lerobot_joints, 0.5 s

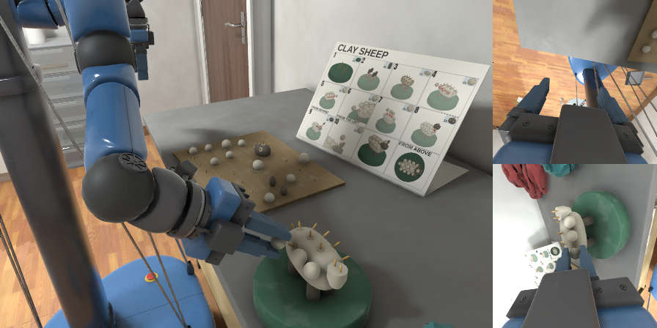R joints 94 -2 84 55 -86 -9, 237 -559 123, 82 -6 -57, -57 1 -82, 20. L joints 0 -40 142 0 -106 0, 177 216 201, -7 0 -100, 0 -100 0, 94. Torso joints 831. Base. Camera 59 -916 454, 32 82 -47, 92 -38 -4
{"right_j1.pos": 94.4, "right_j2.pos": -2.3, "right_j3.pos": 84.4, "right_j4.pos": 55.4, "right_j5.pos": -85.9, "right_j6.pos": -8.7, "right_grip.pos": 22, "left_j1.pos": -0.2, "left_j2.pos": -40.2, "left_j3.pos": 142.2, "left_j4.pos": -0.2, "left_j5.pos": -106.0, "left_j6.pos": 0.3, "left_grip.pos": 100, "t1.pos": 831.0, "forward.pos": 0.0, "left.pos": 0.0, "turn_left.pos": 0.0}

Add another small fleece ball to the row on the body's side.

{"right_j1.pos": 93.5, "right_j2.pos": -2.2, "right_j3.pos": 83.9, "right_j4.pos": 55.5, "right_j5.pos": -84.9, "right_j6.pos": -8.6, "right_grip.pos": 0, "left_j1.pos": -0.2, "left_j2.pos": -40.2, "left_j3.pos": 142.1, "left_j4.pos": -0.2, "left_j5.pos": -106.0, "left_j6.pos": 0.3, "left_grip.pos": 100, "t1.pos": 831.0, "forward.pos": 0.0, "left.pos": 0.1, "turn_left.pos": 0.0}
